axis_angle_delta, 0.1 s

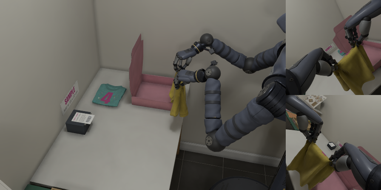R 580 -80 322, 15 32 -94, 61 72 34, 0, tips 14 39 124, 22 52 126, 3 55 126, -13 48 122, -28 49 109. L 525 33 321, 34 -8 -94, -94 -5 -34, 0, tips 17 -41 124, 22 -54 127, 2 -49 124, -13 -47 122, -28 -49 109. Base. Camera 61 1199 1264, 39 -67 -63, -86 -51 0

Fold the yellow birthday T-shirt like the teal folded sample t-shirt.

right position: 0.0 0.0 0.0; rotation: -0.68 -0.58 -0.45 0.1; gripper: 0.0; thumb: 0.7 4.1 -2.3; index: -0.4 -2.6 -1.3; middle: 0.2 -1.3 -0.8; ring: 0.0 -0.1 0.0; little: 0.0 0.0 0.0
left position: -0.1 0.0 0.0; thumb: 0.4 -3.8 -2.3; index: -0.4 2.8 -1.4; middle: 0.3 0.9 -0.5; ring: 0.0 0.0 0.0; little: 0.0 0.0 0.0
base: 0.0 0.0 -7.1
